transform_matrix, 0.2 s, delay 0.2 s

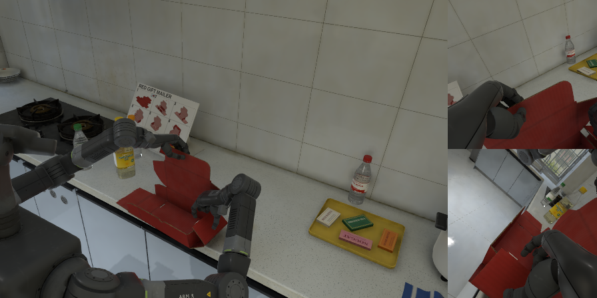R 534 -182 902, 0 16 -99, -1 99 16, 42, tips 19 6 125, 16 81 125, 6 45 66, -10 42 59, -22 40 53. L 605 -40 1051, 22 -40 -89, -93 18 -31, 0, tips 19 -60 114, 21 -71 125, 5 -68 124, -13 -66 122, -28 -81 110. Base. Camera -220 -642 1702, 76 40 -51, 49 -87 4
right matrix: -1.000 -0.014 0.001 0.534 -0.014 0.988 0.156 -0.182 -0.003 0.156 -0.988 0.902; gripper: 0.042; thumb: 0.019 0.006 0.125; index: 0.016 0.081 0.125; middle: 0.006 0.045 0.066; ring: -0.010 0.042 0.059; little: -0.022 0.040 0.053
left matrix: -0.284 -0.934 0.216 0.605 -0.900 0.182 -0.396 -0.040 0.330 -0.307 -0.893 1.051; gripper: 0.000; thumb: 0.019 -0.060 0.114; index: 0.021 -0.071 0.125; middle: 0.005 -0.068 0.124; ring: -0.013 -0.066 0.122; little: -0.028 -0.081 0.110
base: 0.000 0.000 0.000

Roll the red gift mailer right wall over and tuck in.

right matrix: -0.995 0.090 0.040 0.534 0.098 0.917 0.387 -0.187 -0.002 0.389 -0.921 0.919; gripper: 0.051; thumb: 0.015 0.001 0.125; index: 0.015 0.091 0.126; middle: 0.006 0.043 0.074; ring: -0.010 0.040 0.064; little: -0.021 0.039 0.059
left matrix: -0.308 -0.932 0.192 0.619 -0.891 0.213 -0.400 -0.038 0.332 -0.295 -0.896 1.044; thumb: 0.021 -0.080 0.099; index: 0.021 -0.053 0.120; middle: 0.005 -0.052 0.117; little: -0.027 -0.081 0.110
